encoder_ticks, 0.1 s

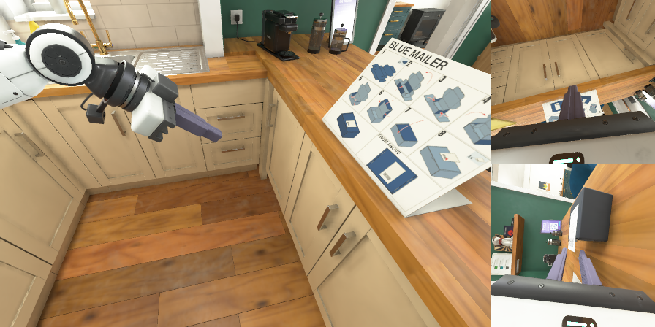R joints 23 64 -15 60 125 -21 -153, 647 -649 77, 97 -4 -22, -22 1 -97, 30. L joints 90 51 -78 109 97 -57 -19, 511 68 157, 31 -62 -72, 94 28 17, 0. Torso joints 390. Base. Head 0 45. Camera 151 0 427, 71 0 -71, 0 -100 0
2309,2781,1881,2736,3469,1813,307,30,3071,2628,1158,3294,3156,1398,1831,0,390,0,0,2048,2048,2560

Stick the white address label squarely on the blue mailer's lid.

2434,2725,1830,2638,3414,1775,298,30,3071,2628,1159,3294,3156,1398,1831,0,391,0,0,2048,2047,2560
